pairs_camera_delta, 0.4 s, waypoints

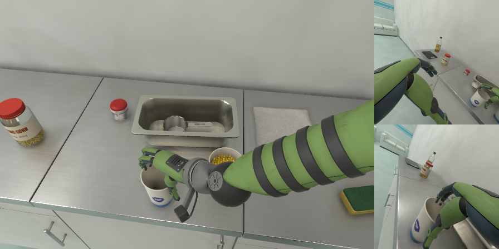R -67 143 643, -25 47 85, -70 -69 18, 95, tips 15 -17 141, 23 93 144, 6 93 144. L -261 286 259, 37 -2 93, 85 42 -32, 118, tips 15 27 141, 23 -110 144, 6 -110 144. Camera 675, -1 -67 -74

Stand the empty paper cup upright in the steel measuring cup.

R: position x=+1 y=-30 z=-25 grip=-11 thumb thumb_x=+0 thumb_y=+7 thumb_z=+5 index index_x=+0 index_y=-6 index_z=+0 middle middle_x=+0 middle_y=-3 middle_z=-1 | L: position x=+0 y=+0 z=+0 rotation rx=+0.0 ry=+0.0 rz=+0.0
